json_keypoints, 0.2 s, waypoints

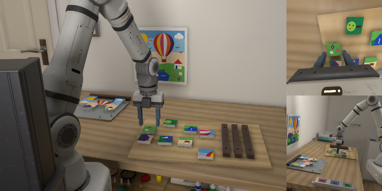R 425 -229 50, 0 0 -100, -15 -99 0, 55. Base. Camera -669 -313 561, 94 9 -34, 8 -100 -4
{"arm": {"points": [424.5, -229.1, 170.2, 430.0, -192.0, 50.2, 419.0, -266.2, 50.2]}, "base": [0.0, 0.0, 0.000]}

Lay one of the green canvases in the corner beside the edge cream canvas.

{"arm": {"points": [425.2, -228.3, 162.0, 430.7, -191.2, 42.0, 419.7, -265.4, 42.0]}}
